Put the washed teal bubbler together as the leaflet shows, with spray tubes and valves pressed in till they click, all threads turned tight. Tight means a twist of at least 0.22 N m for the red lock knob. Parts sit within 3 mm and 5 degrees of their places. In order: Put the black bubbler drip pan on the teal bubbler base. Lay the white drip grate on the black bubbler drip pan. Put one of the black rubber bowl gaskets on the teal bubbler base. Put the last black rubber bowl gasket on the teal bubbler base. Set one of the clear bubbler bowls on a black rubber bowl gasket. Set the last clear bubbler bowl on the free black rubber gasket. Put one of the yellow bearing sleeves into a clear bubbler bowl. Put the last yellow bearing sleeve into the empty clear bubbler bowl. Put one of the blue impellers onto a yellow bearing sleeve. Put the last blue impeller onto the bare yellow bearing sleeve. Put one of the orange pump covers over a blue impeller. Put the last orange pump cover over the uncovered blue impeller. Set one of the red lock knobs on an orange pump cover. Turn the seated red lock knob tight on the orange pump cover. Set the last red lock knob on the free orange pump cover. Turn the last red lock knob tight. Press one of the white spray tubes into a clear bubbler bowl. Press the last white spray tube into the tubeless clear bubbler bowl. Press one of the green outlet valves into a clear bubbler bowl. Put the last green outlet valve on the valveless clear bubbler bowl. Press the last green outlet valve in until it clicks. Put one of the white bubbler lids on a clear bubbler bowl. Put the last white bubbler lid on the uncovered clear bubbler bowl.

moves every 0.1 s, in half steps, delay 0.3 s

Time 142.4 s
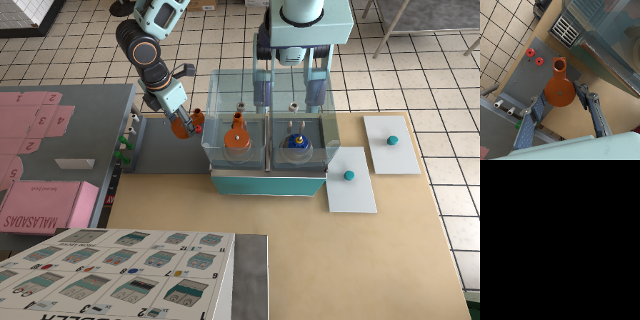C566 R444645344499600499578500438065e509532391

R517388495500494498500
R517394495502494498500e519482515
R519410494502494500500e518488509
R531438490500492500500
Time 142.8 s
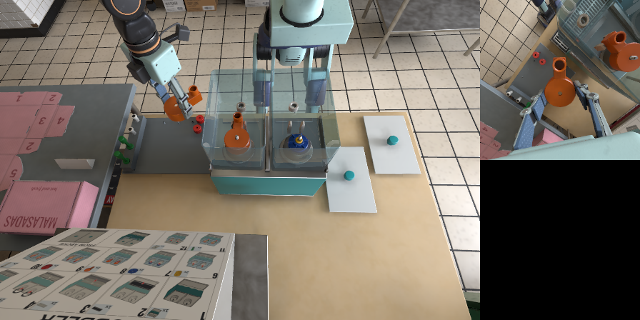C566 R449617343499600500581501441065e515524397

R544460487500486500500
R568484481500480500500
R590496472500474500500
R604502467502468500500
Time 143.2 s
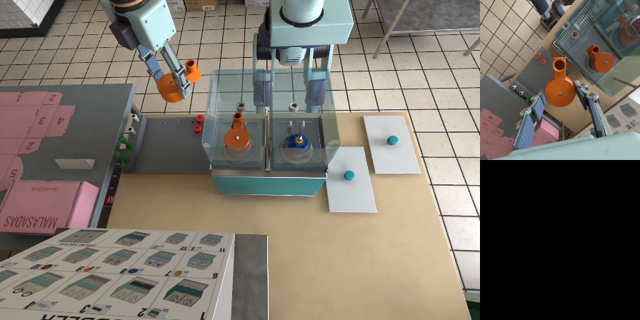C566 R454598342499600500584501445065e520520401

R610504468502466498500
R610504466500468498500
R610502468500466500500
R610502468500466500500
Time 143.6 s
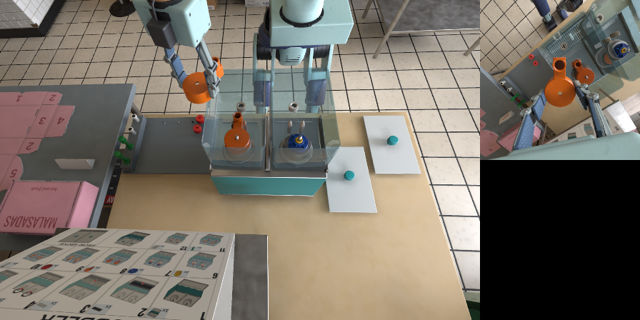C566 R472596336498600500593501462065e528516405

R610504466500468498500
R608504469500468498500
R602506470500468500500
R587516475500474500500
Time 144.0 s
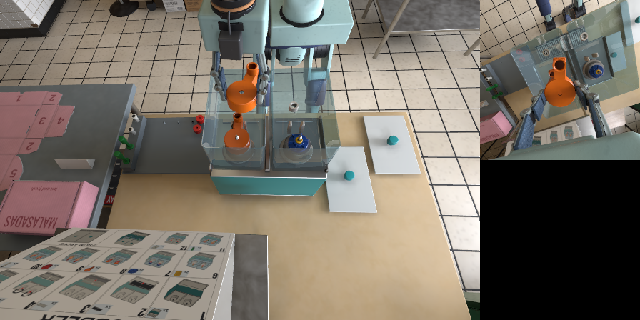C566 R496596329498600500599502487065e535513408

R569532478502480498500
R548558484500486498500
R533578490500490498500
R523580493500492500500
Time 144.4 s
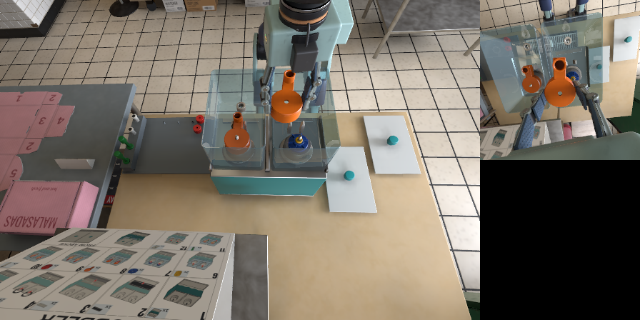C566 R518598323498600500599502510065e541513407

R513570495
R508558498
R504546499
R502526500500498498500
